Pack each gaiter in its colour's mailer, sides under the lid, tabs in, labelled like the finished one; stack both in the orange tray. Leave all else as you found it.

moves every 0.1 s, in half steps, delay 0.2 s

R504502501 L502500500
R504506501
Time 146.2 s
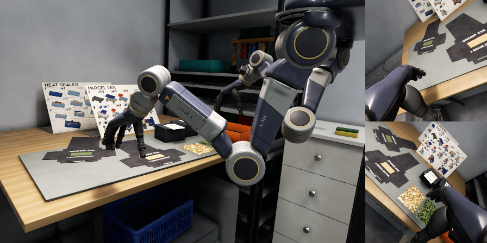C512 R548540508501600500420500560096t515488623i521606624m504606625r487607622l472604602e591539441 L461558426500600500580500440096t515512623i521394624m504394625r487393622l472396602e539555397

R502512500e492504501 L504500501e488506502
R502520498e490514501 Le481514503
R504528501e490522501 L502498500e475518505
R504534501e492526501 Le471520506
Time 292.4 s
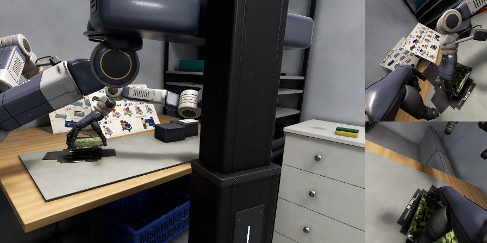C512 R405575484503600495404502470096t515483620i521610623m504609624r488609621l472600605e504532495 L387535468502599517488517402050t515498625i515408626m506456574r490459566l478461559e397531371

R506500501502500502500
hold
hold
R496514497500502500500
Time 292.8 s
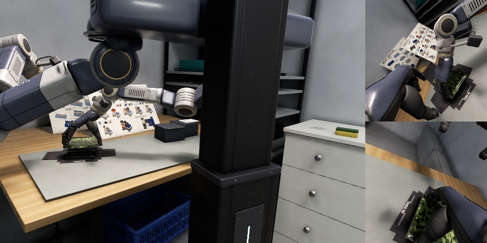C512 R404575485502600496404501471096t515483620i521610623m504609624r488609621l472600605e505532495 L388535468502599517488517402050t515498625i515408626m506456574r490459566l478461559e397531371

R491524495
R491528495500502500500e487496490
R492526497500504502500e491496493
R496522497
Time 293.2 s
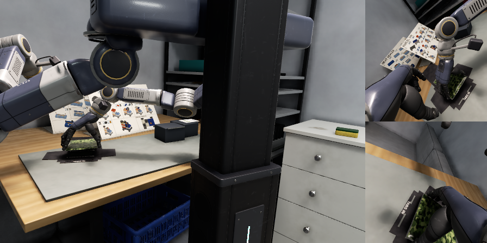C512 R402578484502600496404501472096t515483620i521610623m504609624r488609621l472600605e503532494 L387535468502599517488517402050t515498625i515408626m506456574r490459566l478461559e397531371

R500520498
R502516498
R504514499t499506502i500495502m500497501r500498501
R504510501t500502500i500498500m500499500r500499500
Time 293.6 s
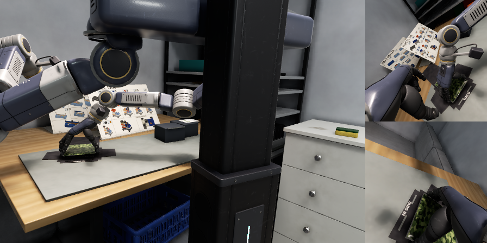C512 R401583484501600496403500474096t515483620i521610623m504609624r488609621l472600605e503533492 L387535468502599517488517402050t515498625i515408626m506456574r490459566l478461559e397531371

Rt500499500i500501500m500501500r500501500l500501499
Rt500498499i500502499m500502499r500502499l500502498
R502500498t499497498i500507496m500504497r500504498l500504498
Rt500497498i500506497m500505497r500505497l500505497
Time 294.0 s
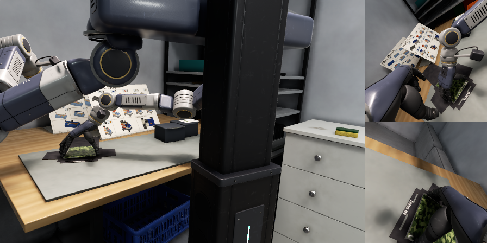C512 R401585484501600496403500474096t516480619i521610623m504610624r488610620l472600604e503534492 L387535468502599517488517402050t515498625i515408626m506456574r490459566l478461559e397531371

Rt500494496i500511493m500508494r500507495l500511493
Rt499497498i500509494m500506496r500507495l500510493
Ri500508495
Rt500500499i500506495
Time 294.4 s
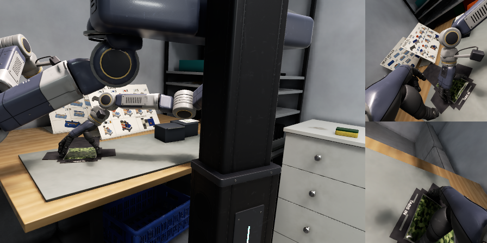C512 R401585484501600496403500474096t515476616i521615620m504617619r488616616l472608600e503534492 L387535468502599517488517402050t515498625i515408626m506456574r490459566l478461559e397531371

Rt501500500i500505496l500503497
hold
Ri501504497
Ri501504497
Rl499503497
Ri500504497
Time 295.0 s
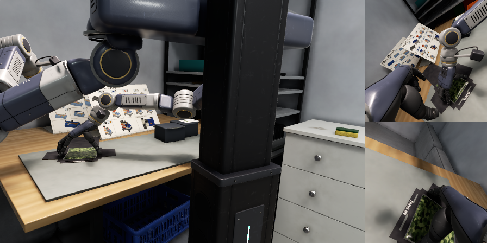C512 R401585484501600496403500474096t515475616i521618618m504619618r488620614l473613596e503534492 L387535468502599517488517402050t515498625i515408626m506456574r490459566l478461559e397531371

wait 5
R504494499
R504482499
R502464500
R502450500
R504442499
R504446499
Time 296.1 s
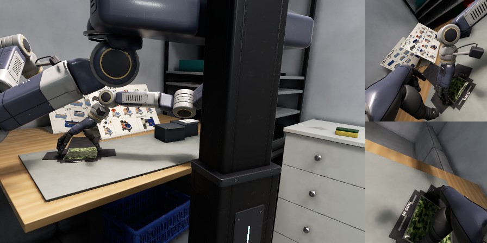C512 R401579484501600496403500474096t515475616i521618618m504619618r488620614l473613596e503531494 L387535468502599517488517402050t515498625i515408626m506456574r490459566l478461559e397531371

R502468498
R502490500
hold
hold
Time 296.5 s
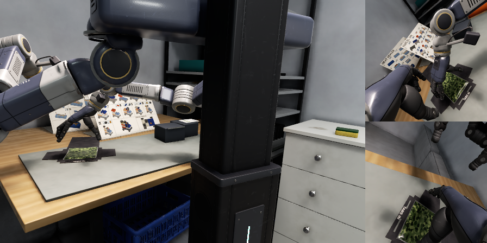C512 R401570484501600496403500474096t515475616i521618618m504619618r488620614l473613596e502529495 L387535468502599517488517402050t515498625i515408626m506456574r490459566l478461559e397531371

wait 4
Ri500503497m500499500
Rt500502502i499499500m500483503r500491503l499503498
Rt500507505i496493503m500447492r500456503l500481509
Rt502510506i495490504m501432470r501427478l504444505
Rt501510505i496492503m502447456r502434453l507428479
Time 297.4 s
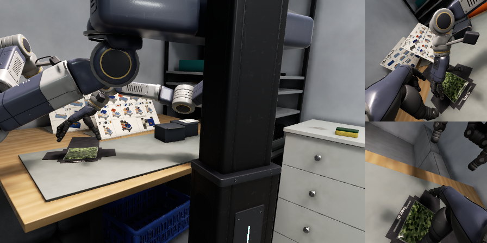C512 R401570484501600496403500474096t515476617i520616620m504609620r488614616l472614595e502529495 L387535468502599517488517402050t515498625i515408626m506456574r490459566l478461559e397531371

Rt499507503m502476469l505448456
Rm501494487l503480463
Rm501498494r501499490l500498481
Rm500499495
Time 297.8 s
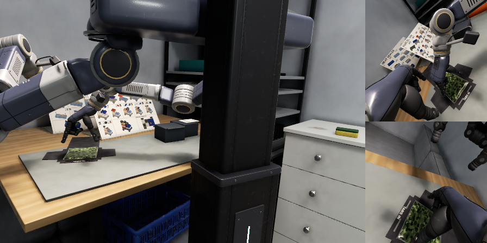C512 R401570484501600496403500474073t516487623i516604624m506545580r489540573l478539571e502529495 L387535468502599517488517402050t515498625i515408626m506456574r490459566l478461559e397531371

R505502509500504500500t500508501i500492501l501500496 L501510510500502500500t500497497i500504495
R505506525502514500500t500512501i500488501l501500498 L496530532498506502500t501492492i500509488
R507510539502522502500t500512501i500488500 L493542548498510502500t501488483i501512482
R506512545502522502500t500511498e514498514 L491546551498510502500t500490485i501510486
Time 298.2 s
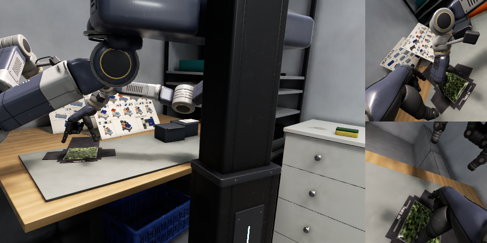C512 R401570485501600496403500477064t515492624i515598626m506543574r490540567l479539560e503529495 L387537470502599517487517402046t515496623i515412624m506456574r490459566l478461559e396531373

R506512543502522502500t500511492i500492489e512496514 L491546551498510502500t500493494i499500500
R506510541502522502500t501513483i501489482 L491544549498510502500t499492498i500507498m500500498r500500498l501500499
R507510539502522502500t501510485i501490484 L493544550498510502500t500498498i500502498m500501500r500501500l501500501
R506510541503522505500t500507492i500496495 L493544550498510502500t500495498i501507496m500500499r500500499l501500499
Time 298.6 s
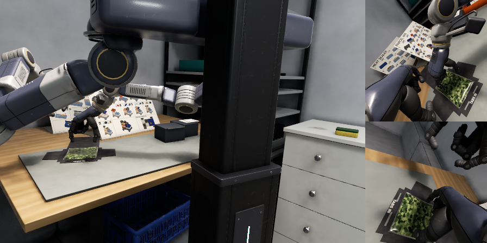C512 R402572495499600497400499494040t515508620i515584620m506543574r490540566l479539560e506530498 L384547481503599514479514403029t516483609i515421611m506456574r490459566l478461559e394533383

R506510541501522504500i499498500m500500499r500501498l500500499 L491544549498510502500t501502498i500498499m500500501r500500501l500500501e491492549
R506510541502524502500t500501498i500498499m500501500r500501500l500501500 L491544549498510502500e493492550
R506512543502524502500t500499499i500501499m500501500 L491544549500510502500e495494554
R506512541502522502500t500502499i500499499m500500498r500500498l500500499 L493544550500510502500t500501500
